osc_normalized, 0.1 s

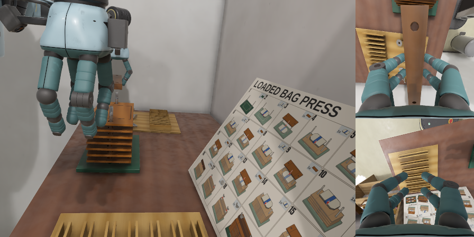R 429 -316 230, 0 0 -100, 9 100 0, 25, tips 19 -21 130, 19 21 131, -19 21 131, -19 -21 131. L 378 348 180, 1 0 -100, -99 -13 -1, 29, tips 19 22 131, 19 -23 131, -19 -23 131, -19 22 131. Base. Camera 517 -639 333, 10 96 -27, 99 -7 10

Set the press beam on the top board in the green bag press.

[0.000, 0.000, 0.000, 0.000, 0.000, 0.000, 0.54, 0.000, 0.000, 0.000, 0.000, 0.000, 0.000, 0.000, 0.000, 0.000, 0.000, 0.000, 0.000, 0.019, -0.149, 0.015, 0.000, 0.000, 0.000, 0.74, 0.000, 0.000, 0.000, 0.000, 0.000, 0.000, 0.000, 0.000, 0.000, 0.000, 0.000, 0.000, 0.000, 0.000, 0.000]
